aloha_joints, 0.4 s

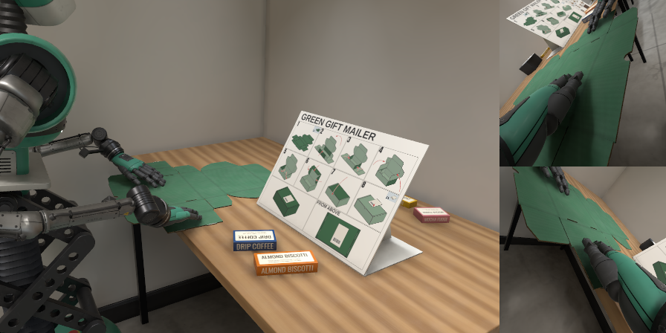R joints -38 37 16 128 72 -45 -49, 315 -248 747, 15 14 -98, 71 67 21, 30, tips 55 104 74, 27 143 97, 5 155 100, -18 145 97, -40 121 88. L joints -21 13 0 128 48 -65 -52, 334 122 747, 13 -16 -98, -56 80 -21, 30, tips 56 -104 74, 27 -144 96, 4 -154 100, -17 -145 98, -40 -123 86. Torso joints 240. Base. Camera 10 -1130 1265, 49 81 -32, 85 -52 1
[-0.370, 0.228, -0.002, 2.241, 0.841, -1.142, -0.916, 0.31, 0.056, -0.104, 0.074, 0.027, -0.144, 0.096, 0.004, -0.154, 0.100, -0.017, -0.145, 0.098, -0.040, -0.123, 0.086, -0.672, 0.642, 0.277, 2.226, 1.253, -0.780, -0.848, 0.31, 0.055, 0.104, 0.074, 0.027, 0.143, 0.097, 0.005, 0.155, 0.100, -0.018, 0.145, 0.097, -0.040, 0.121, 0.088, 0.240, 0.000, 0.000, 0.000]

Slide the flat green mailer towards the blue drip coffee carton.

[-0.379, 0.230, -0.018, 2.247, 0.818, -1.158, -0.907, 0.16, 0.057, -0.104, 0.074, 0.027, -0.142, 0.098, 0.007, -0.144, 0.112, -0.017, -0.144, 0.098, -0.040, -0.123, 0.085, -0.683, 0.652, 0.286, 2.219, 1.239, -0.802, -0.828, 0.15, 0.056, 0.104, 0.074, 0.025, 0.140, 0.100, 0.004, 0.141, 0.113, -0.018, 0.141, 0.101, -0.040, 0.123, 0.085, 0.240, 0.000, 0.000, 0.000]
